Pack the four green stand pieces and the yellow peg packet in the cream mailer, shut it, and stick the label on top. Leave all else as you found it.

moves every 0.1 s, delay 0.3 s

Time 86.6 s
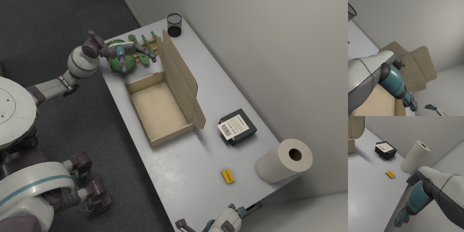C564 R539707248501600500582499557119t521486652i530630654m506630655e424605192 L462686404557495418418490444119t521513652i530370654m506370654e336777437

hold
R500498500 L500498500
R500494500e499490507 L500494500e498493501
R500489499e500481511 L499489500e496487502
R499485500e500477511 L499485500e496482501
R499482500e500475510 L499482500e496479501
R500477499e499473510 L500477500e498476502
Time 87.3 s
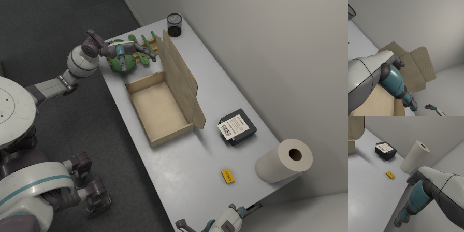C564 R539704248501600500582499557119t521486652i530630654m506630655e424601195 L462683403557494418418490444119t521513652i530370654m506370654e335774438

R500474500e498472510 L500474500e500474503
R500476500e498473508 L500475500e500475502
R500477500e499475506 L500477500e499477501
R500479500e499476505 L500479499e498478500
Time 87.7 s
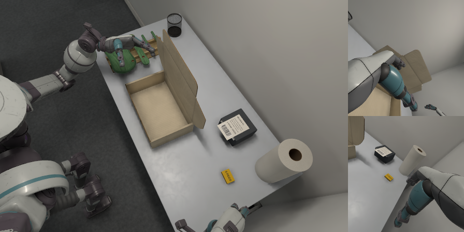C564 R539694248501600500582499557119t521486652i530630654m506630655e423590199 L462673403557494418418490444119t521513652i530370654m506370654e335763439

R500479500501500499500e499477505 L500479499500500499500e498478500
R500479500e499477505 L500479500e498478501
R500480500e500478504 L500480500e499479500
R500479500e500478504 L500479501e499478500
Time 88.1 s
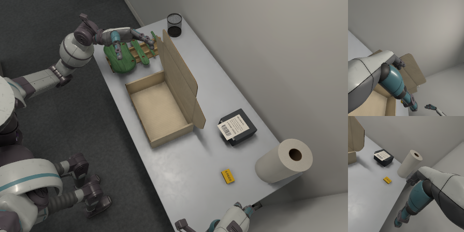C564 R539686248501600501582499557119t521486652i530630654m506630655e423581201 L462665403557494418418490444119t521513652i530370654m506370654e335755439

R500480500e500478504 L500480500e499478500
R500480500e500479503 L500480500501500500500e498478500
R500480500e500478503 L500479500e499478500
R500478500e500477504 L500478500e499477500
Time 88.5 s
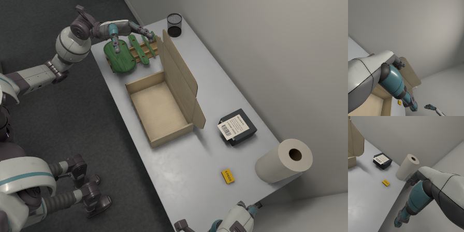C564 R539675248502600501582498557119t521486652i530630654m506630655e423569203 L462654403556494418418491444119t521513652i530370654m506370654e334743439

R500479500e500477504 L499480500e497478499
R500479500e500477503 L499479500e497477499
R500479500e500477503 L500479500e497476499
R500479500e500477503 L500479500e497476498
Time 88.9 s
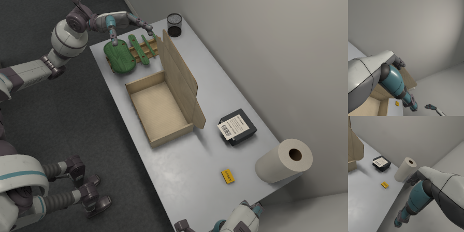C564 R539666248502600501582498557119t521486652i530630654m506630655e423559205 L461645403556495418417492444119t521513652i530370654m506370654e333734439

R500479500e500476503 L500479500e496476498
R500478500e500476503 L500478500e496475498
R500479500e500476502 L500479500e495475497
R500480500e501477502 L500480500e494475496
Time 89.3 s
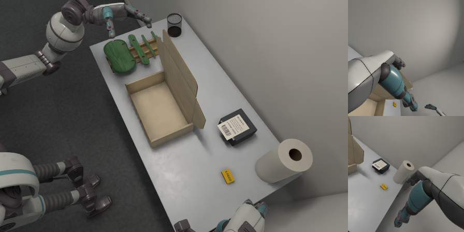C564 R539657248502600501582498557119t521486652i530630654m506630655e423549206 L461635403556495418417492444119t521513652i530370654m506370654e332723439

R500481500e502477502 L500482500e493475496
R500485500e504479501 L500486500e492477494
R500490500e506482500 L501491500e491480492
R501496500499500500500e505489501 L502496501500500501500e493487495
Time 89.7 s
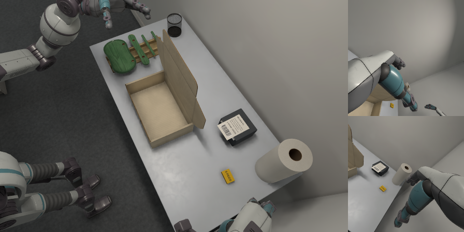C564 R539648248502600501582498557119t521486652i530630654m506630655e423539207 L461626403556494418417492444119t521513652i530370654m506370654e330712437

R501501500499500501500e504496502 L502502501499500501500e497496498
R501503501
hold
L499496500
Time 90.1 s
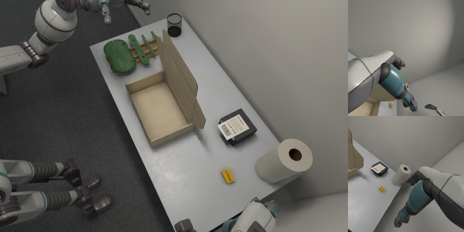C564 R539646248501600500582499557119t521486652i530630654m506630655e426534207 L462625403556495417417490444119t521513652i530370654m506370654e327707435

hold
hold
Ri499500500m500494500
Ri496500500m500465495
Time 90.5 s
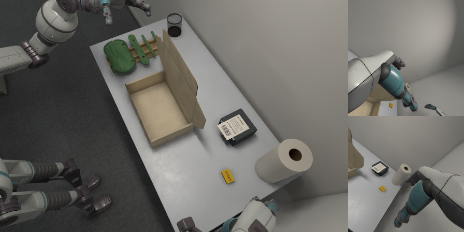C564 R540646249501600500582499557119t521486652i530630654m506630655e426534208 L462625404556494418417490444119t521513652i530370654m506370654e327707435

Ri494500499m501435470
Ri493500499m502437449
Rm503463447
Rm502488468
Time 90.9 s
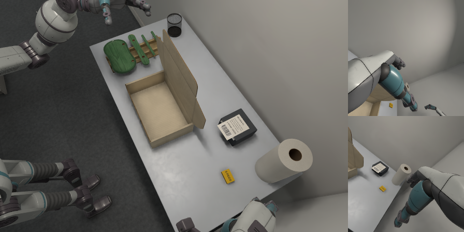C564 R540646248501600500582499557111t521486652i527629654m506607652e426534208 L462625404556494418418490444119t521513652i530370654m506370654e327707435

Rm501497487
hold
hold
hold
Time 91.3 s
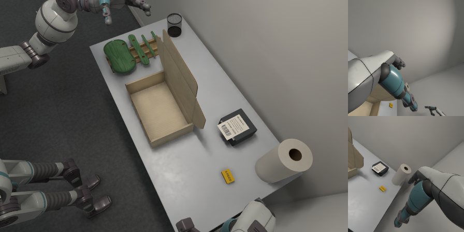C564 R539646248501600500582499557086t521486652i522630653m508555595e426534208 L462625403556494418417490444119t521513652i530370654m506370654e327707435

Lt500504499i500494498m500498499
Lt500514494i500487493m500489494
Lt500523487i500475483m500484489
Lt501525482i500475481m500476482
Lt499518485i500483484m500483486
Lt499509490i500492491m500491491
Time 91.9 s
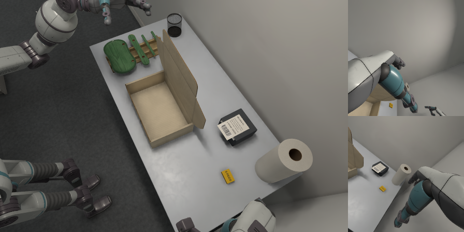C564 R539646248501600500582499557085t521486652i522630653m509555594e426534208 L462625403556494418417490444119t521518650i530366652m506367653e327707435

Lt497503495i500497495m500493494
Lt500501498m500495496
hold
hold
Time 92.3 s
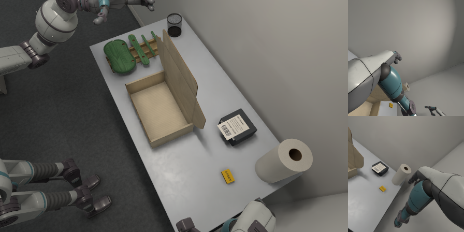C564 R539646248501600500582499557085t521486652i522630653m509555594e426534207 L462625404556494418417490444119t521544631i530341632m506344635e327707435

hold
hold
hold
hold
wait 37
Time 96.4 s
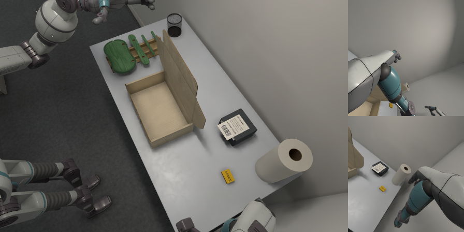C564 R539646248501600500582499557085t521486652i522630653m509555594e426534207 L462625403556494418417490444119t521544630i530341630m506340632e327707435

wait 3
B500501499
B499505497
B498511494
R498499501 B497517492
B496522489
B495526486
B494530484
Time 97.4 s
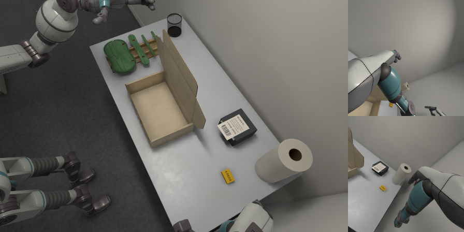C564 R536646248500600501583499556085t521486652i522630653m509555594e421534209 L461625404555495417417490446119t521544630i530341630m506340632e326707438

B494533483
B494535482
B494536481
B494535481
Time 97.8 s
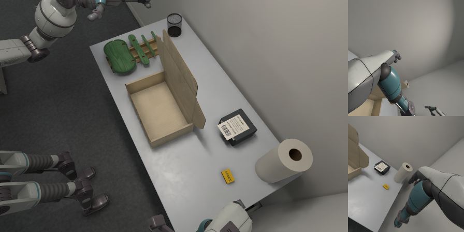C564 R524646248501600500585499552085t521486652i522630653m509555594e408534214 L456625407551494414414490450119t521544630i530341630m506340632e324707448

B494534482
B494533483
B494530484
B495527486
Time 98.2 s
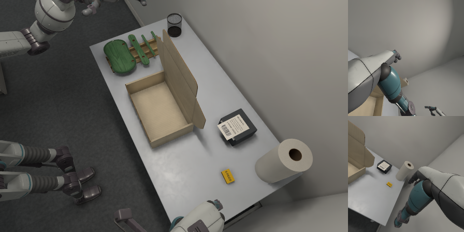C564 R510645249501600500588499547085t521486652i522630653m509555594e392534222 L451625412546494411411490455119t521544630i530341630m506340632e321707459

B496522488
B497517491
B498512494
B499506497
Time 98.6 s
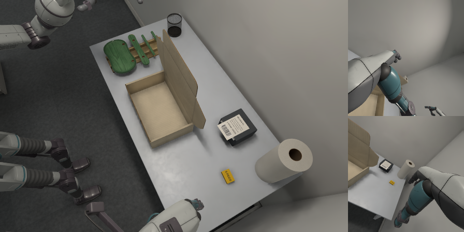C564 R499645250501600500590499543085t521486652i522630653m509555594e380534228 L448624416542494409409491459119t521544630i530341630m506340632e320707468

hold
hold
hold
hold
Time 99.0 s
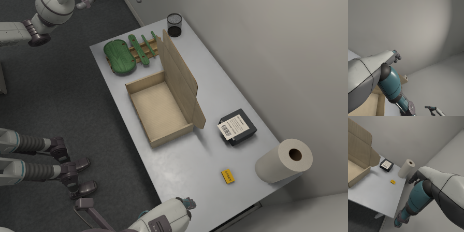C564 R496645251501600500591499542085t521486652i522630653m509555594e377534230 L447625417541494409409490460119t521544630i530341630m506340632e320707471

hold
hold
hold
hold
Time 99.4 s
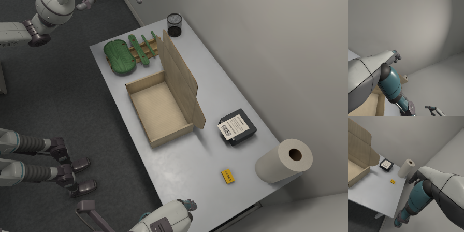C564 R496646250501600500591499542085t521486652i522630653m509555594e377534230 L447625416541494409409490460119t521544630i530341630m506340632e320707471

hold
hold
hold
hold
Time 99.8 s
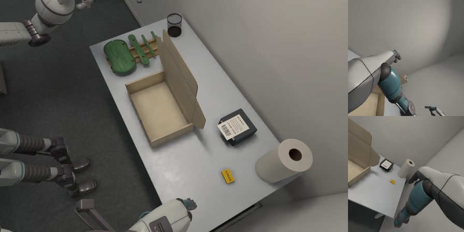C564 R496646250501600500591499542085t521486652i522630653m509555594e377534230 L447625416541494409409490460119t521544630i530341630m506340632e320707471

hold
hold
hold
hold
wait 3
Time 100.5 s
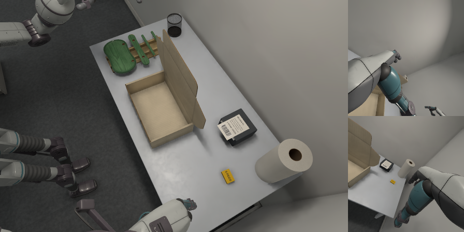C564 R496646250501600500591499542085t521486652i522630653m509555594e377534230 L447625416541494409409490460119t521544630i530341630m506340632e320707471

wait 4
R503504502502500498500t500502501i500491502 L498506503503500501500t501497502i500502503m500503503
R507509505505500495500t500506501i500488502 L497513507507500503500t501494505i500506506m500506506
R512516508509501491500t500509501 L495521510511500505500t500491509i500509509m500509509
R517522510511502487500t500511501i500494500 L493527512515501506500t500489509i500511509m500511509
R519527511512503486500t500504502i500497501m500500499 L492532514517501508500t500489509i500511509m500511509
R521529513513504486500t500508502i500489502m500500497 L492533515518500508500t501494505i500501500m500501500
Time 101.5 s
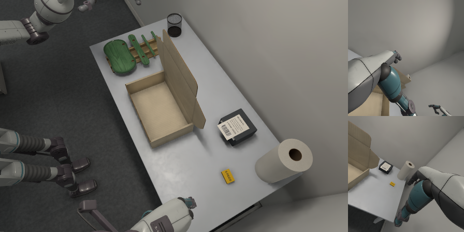C564 R499648252506600505591492542078t521489652i522620654m509555594e378537225 L446629419541502409409491459119t522540634i530344634m506344636e317705473

R522531516513506487500t500495499i500499500m500500499 L493532516518500507500t500495503i500504501m500502499
R523534517512507487500t500499498m500500501 L493532515517501507500t500506496i500502502m500503502
R524536518510509488500 L493531515517501508500t500502498i500502503m500504504
R525538519509511489500t500500499m500500501e521581473 L493531514517501508500i500501502
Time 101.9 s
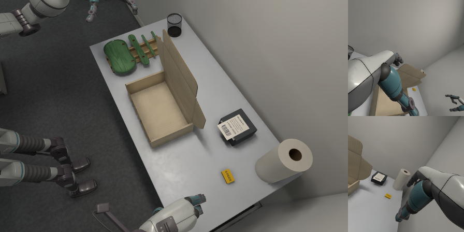C564 R509661259528593524588465531063t522499655i522610656m509555591e381565197 L442646426539532414410492457119t522528644i530353641m506352642e307696482

R525536519509512490500t500503500e522581481 L494531514517501507500t500498501i500502502m500502502
R523535518510512491500t500508501i500493501m500500499e519584486 L494532514516500507500t500497502m500501501
R521531516511513493500t500502500i500501500m499500500 L493530514516500507500t500496503i500504502m500502501
R517529512512513495500t500502500i500499500m500500499 L493532512517501507500t500488504i500509503m500505501
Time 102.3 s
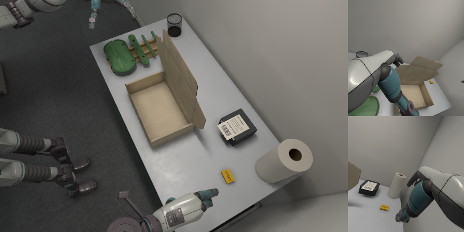C564 R521676267546583531585449512068t522497653i522615655m509555593e390599185 L439661432533557424410493456119t522530642i530356645m506356646e302689487

R515525510513513496500t500499499i500504499m500500501 L493531512517501507500t500498501i500500499m500500499
R514524511513513497500e503585507 L492533513517500508500i500497499m500498500
R515524511513514498500e504580514 L493534514518500508500
R515523511513514499500e505573520 L493534514518501508500m500499500
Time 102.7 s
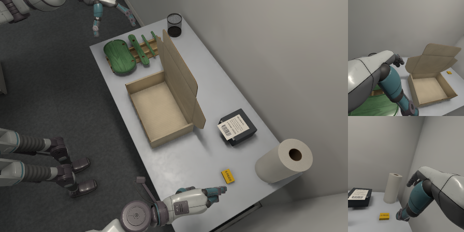C564 R529688272558574535581443486063t522501653i522614655m508555593e394636183 L436676439525576441411495455119t522522646i530363647m506360647e299685490

R514524511513514500500m500500499e506566524 L493535513518501508500
R514524511512515501500e507561528 L493536513518500508500
R514524511512515502500e509556532 L493535512517500507500
R515523511512515503500e510549535 L494534512517501507500
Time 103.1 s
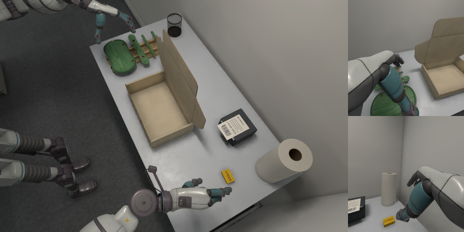C564 R536698277566566536575448459064t522500653i522616654m508555593e396667190 L432691446515592463411496454119t522526645i530357646m506357647e298682491

R515524511511515505500 L493536513518501508500
R515523511510515506500 L493535513518500508500
R514524510509515507500 L494535511517500507500
R514524510509514508500 L495532510515501506500
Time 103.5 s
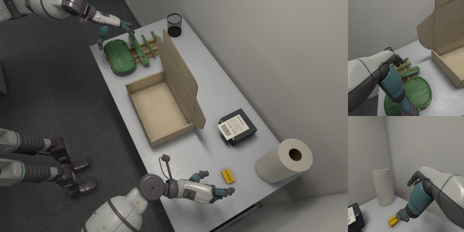C564 R543708282570564533566461435064t522501653i522616654m508555593e400688205 L428707453504599488411498454119t522526645i530357646m506357647e300682491

R515523510509514509500 L495524508512501505500
R515522510508514510500e519517539 L496515506508500503500
R514521509508513510500 L499507503504500502500
R514521509507512511500
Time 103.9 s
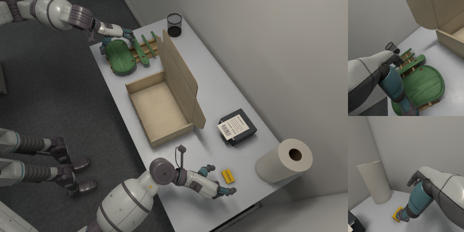C564 R549719286568568528554480418064t522501653i522616654m509555593e407701222 L425721458495599510411500455119t522526645i530357646m506357647e301685489

R512518507506510510500 L500500500
R508511505504507507500
R503506503502505504500
R501502501500502502500
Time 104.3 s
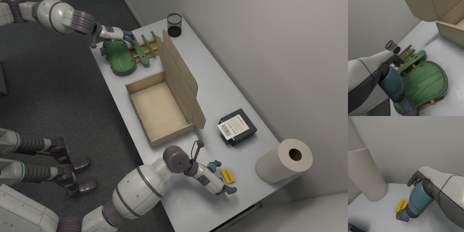C564 R555728290562575525540497409064t522501653i522616654m509555593e414706238 L425723459493599514411500454119t522526645i530357646m506357647e302686489

hold
hold
hold
L499505500t500498501i500503501m500502501
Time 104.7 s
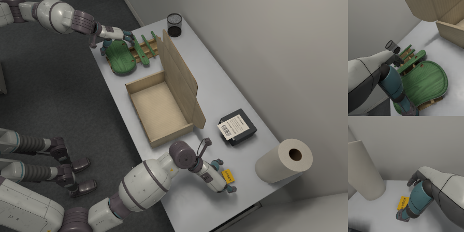C564 R555730291559577524537500407064t522501653i522616654m508555593e416706242 L425723459493599514411500455119t522526645i530357646m506357647e302686489

L498512501t500497502i500503502
L497519502t500494502i500504502
L496524502t499500500i500500501
L497524501t500499500i500501500e493504498
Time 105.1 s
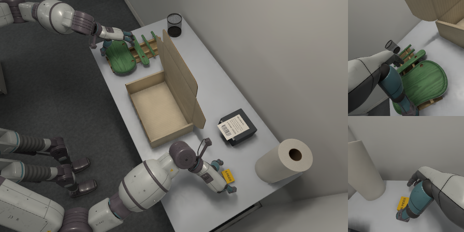C564 R555730290560577524537500407064t522501653i522616654m509555593e416706242 L425724459493599514411500455119t522525645i530359646m506358647e302686489

L499520501t500494502i500506502m500503501e496503498
L500514500t500501500i500502501m500501501e498503498
L500509499t500501500i500499500m500499500
Lt500492503i500504502m500503501
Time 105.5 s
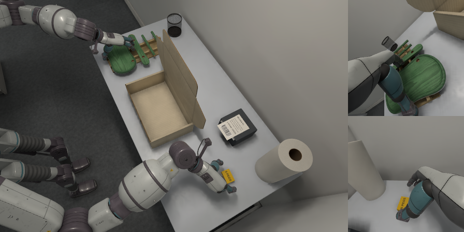C564 R555730290560577524537500407064t522501653i522616654m509555593e416706242 L424735460493599514411500455119t521521647i530362648m506359648e299688488

L500500500t500501500i500499500m500501501
Lt500498501i500502501
Lt500505498i500497499m500500501
Lt500501500i500500501m500501501
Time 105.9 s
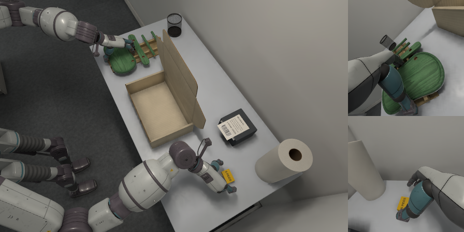C564 R555730290560577524537500407064t522501653i522616654m509555593e416706242 L424737460493599514411500455119t521517649i530365650m506362649e298689487

Lt500498502i500503502m500505503
L500501500i500506503m500505503
Lt500495503i500507504m500505503
Lt500495502m500505502
Lt501495502i500499500m500505502
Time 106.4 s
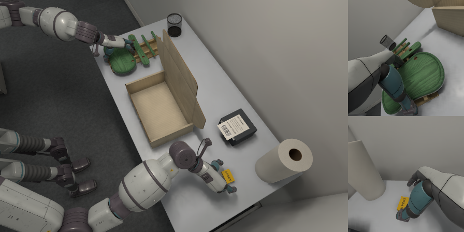C564 R555730290560577524537500407064t522501653i522616654m509555593e416706242 L423737460493599514411500455119t521520649i530365651m506364651e298689487

Lt501499500m500505501
Lt500499501i500502501m500499500
L500500500t500489503i500510503m500503500
L500496500499499499500t500477505i500517505m500506501
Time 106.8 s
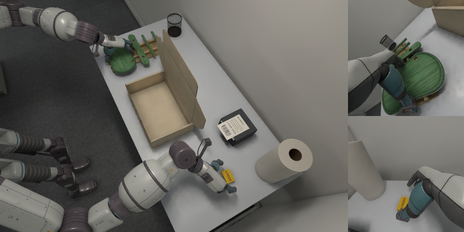C564 R555730290560577524537500407064t522501653i522616654m509555593e416706242 L423737460493599514411500455119t521516651i530367652m506369654e298689487

L501490500498499499500t500468505i500521505m500510501
R500499500 L504479495496500498500i500519504
L508471489495500497500t500469506i499520505m500510502
L514468478495500498500m500511501
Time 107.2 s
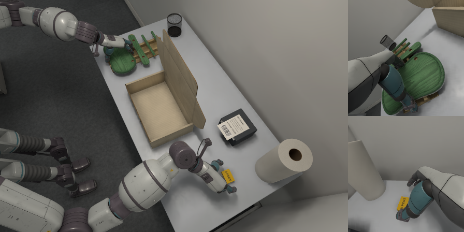C564 R555730291559577524537500407064t522501653i522616654m508555593e416706242 L423736460494599513411500454119t521515651i530369653m506370654e298689487

L521468468496501499500e534503494
L526471461e544505490
L527475459e549507486
L527478457501501501500e551508482
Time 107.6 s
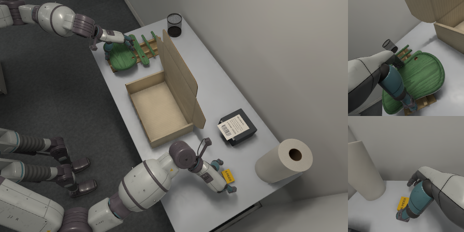C564 R555730291560577524537500407064t522501653i522616654m508555593e416706242 L428724453497600506411500454119t521515651i530369653m506370654e306689486

L527479456e552505479
L527482455502501501500e552503477
L527488455503501501500e552503474
L528493453504501501500e551502471
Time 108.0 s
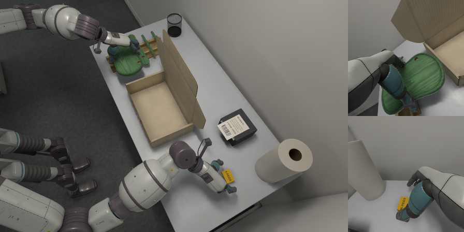C564 R555730291560577523537500407064t522501653i522616654m508555593e416706242 L440714435497600506411499455119t521515651i530369653m506371654e328692479

L529495453504501501500e550500469
L529498453504502502500e547499466
L529503454503501502500e544499464
L531503455503501501500e541497463
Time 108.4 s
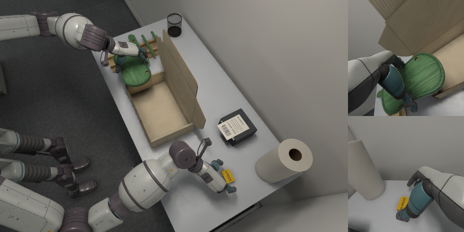C564 R555730291559577523537500407064t522501653i522616654m508555593e416706242 L450709417495599510410500456119t521515651i530369653m506371654e345693470

L531506455503501501500e538496462
L531507457503501501500e535496462
L530507459502501500500e531496463
L526510465e523499468
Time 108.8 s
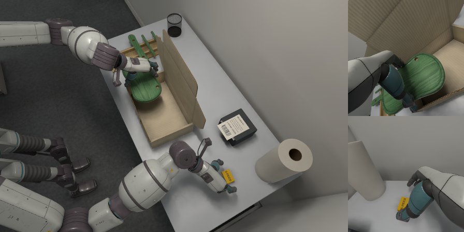C564 R555730291560577523537500407064t522501653i522616654m509555593e416706242 L465710395492598515409499458119t521515651i530369653m506371654e369691450

L521510472499501498500e515501475
L513509483497501498500t502469505m500510501
L506507493496500497500
hold
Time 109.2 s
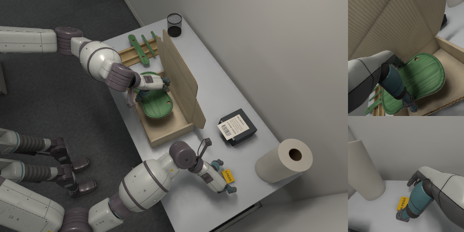C564 R555730290560577523537500407064t522501653i522616654m508555593e416706242 L478714378491598518409499458119t521515651i530369653m506371654e381690435

hold
L500500500
hold
hold
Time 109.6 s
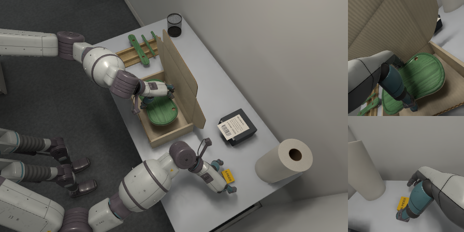C564 R555730291560577524537500407064t522501653i522616654m508555593e416706242 L481717375494599514409500458119t522514652i530369653m506371654e380692434

Lt499470505
hold
L499504501
L499511501
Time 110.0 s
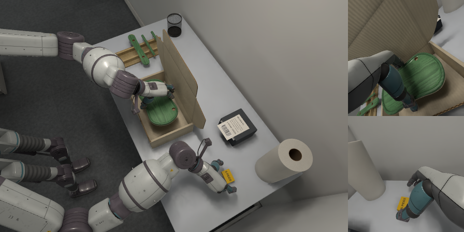C564 R555730290560577524537500407064t522501653i522616654m508555593e416706242 L481717375494599514409500458119t522514652i530369653m506371654e380692434

L500521501
L500527502
L500530502e492511500
L500531501e492510500
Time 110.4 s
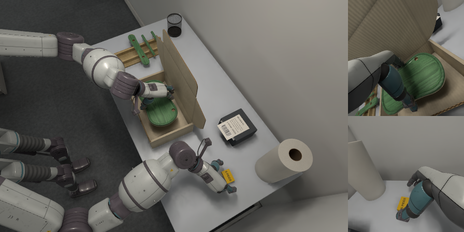C564 R555730290560577524537500407064t522501653i522616654m508555593e416706242 L480722375494599514409500458119t521515651i530369653m506371654e378694434

L499529500e493509499
L499526500
L500521500
L500514499
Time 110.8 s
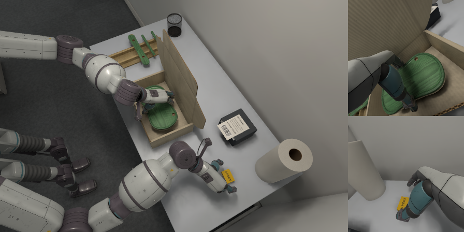C564 R555730291560577524537500407064t522501653i522616654m508555593e416706242 L480736376493599514409500458119t521515651i530369653m506371654e375699433

L500508499
L500505500
hold
hold
